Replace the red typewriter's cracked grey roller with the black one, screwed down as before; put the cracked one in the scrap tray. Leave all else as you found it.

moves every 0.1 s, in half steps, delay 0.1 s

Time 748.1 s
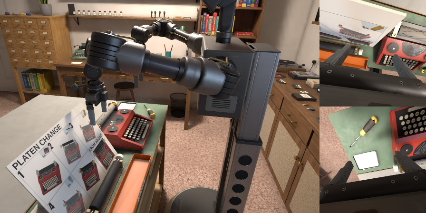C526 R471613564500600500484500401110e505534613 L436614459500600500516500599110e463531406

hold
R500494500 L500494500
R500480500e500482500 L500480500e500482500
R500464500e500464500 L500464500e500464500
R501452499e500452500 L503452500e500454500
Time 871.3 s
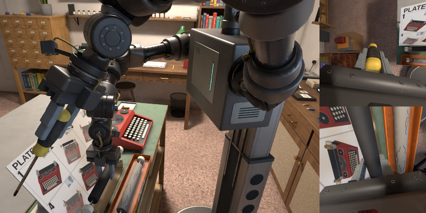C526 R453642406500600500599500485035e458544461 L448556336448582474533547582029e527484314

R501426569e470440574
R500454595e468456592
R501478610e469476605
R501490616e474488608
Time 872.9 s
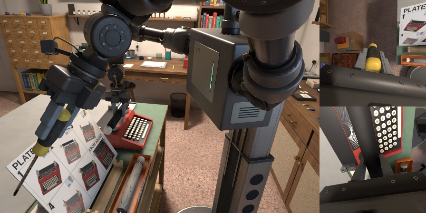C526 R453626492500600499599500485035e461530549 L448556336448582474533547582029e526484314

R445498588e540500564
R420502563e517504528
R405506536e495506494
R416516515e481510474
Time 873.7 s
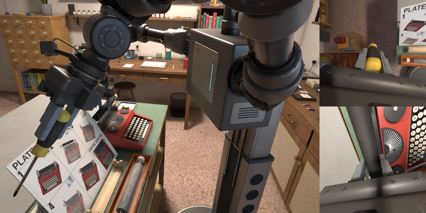C526 R429631511501600500599499485035e462533553 L448556336448582474533547582029e527484314

R501502499
hold
hold
hold
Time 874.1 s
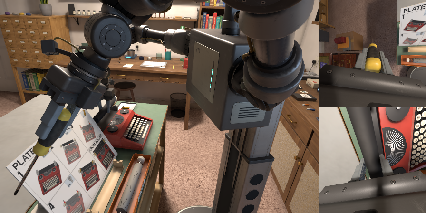C526 R429633511500600500599500485035e462535553 L448556336448582474533547582029e527484314

hold
hold
R501496499
hold
hold
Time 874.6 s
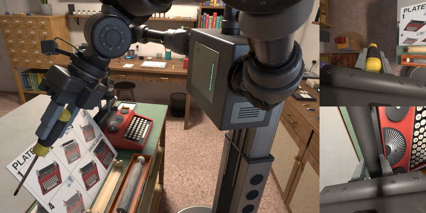C526 R429633510500600500599500485035e462535553 L448556336448582474533547582029e527484314

hold
R501506499
R500514500
R500520500
R500518500
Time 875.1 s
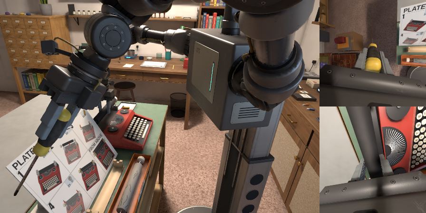C526 R429636510500600500599499485035e461536552 L448556336448582474533547582029e527484314

R501516501
R501514501
R501514499
R501512499
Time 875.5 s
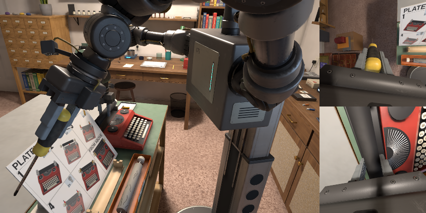C526 R429639510500600500599500485035e461538552 L448556336448582474533547582029e527484314

R500510500
R501506501
R503502500501500501500
hold
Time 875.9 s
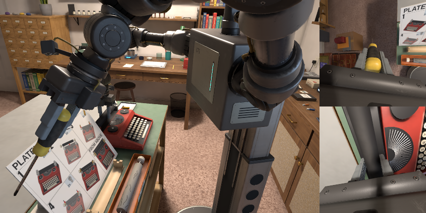C526 R429642510500600500599500485035e461540551 L448556336448582474533547582029e527484314

hold
R500502500500500500521
hold
hold
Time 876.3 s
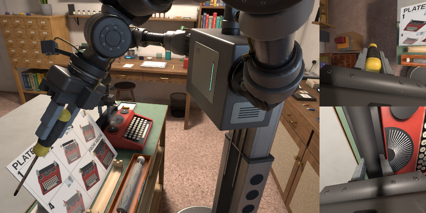C526 R429642510499600500599501485035e461540551 L448556336448582474533547582029e526484314

hold
R500500500
hold
R501496499
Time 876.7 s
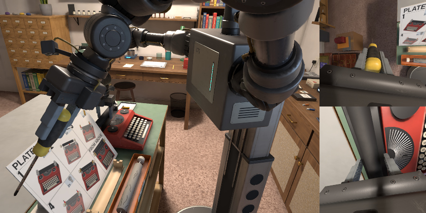C526 R429642510500600500599500485056e461540551 L448556336448582474533547582029e527484314

R500486500
R501470501
R501442504
R504420510500500500512e515448516
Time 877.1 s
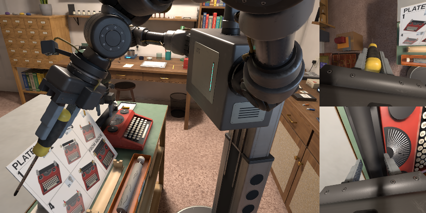C526 R429636511499600500599501485056e462537553 L448556336448582474533547582029e527484314

R510418537
R518432570
R523462596
R524486611500500497500
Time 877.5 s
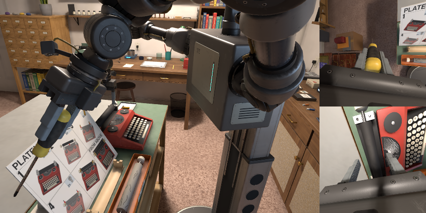C526 R431622520499600500599501485068e468529560 L448556336448582475533547582029e527484314

R525498616
R525498613e565506562
R527502611e568506559
R525508610
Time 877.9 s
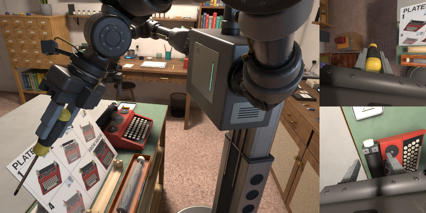C526 R436622544500600500599500485068e481530575 L448556337448582474533547582029e527484314

R526528604
R523554593
R520580574
R515596554e512548510 Le499500499
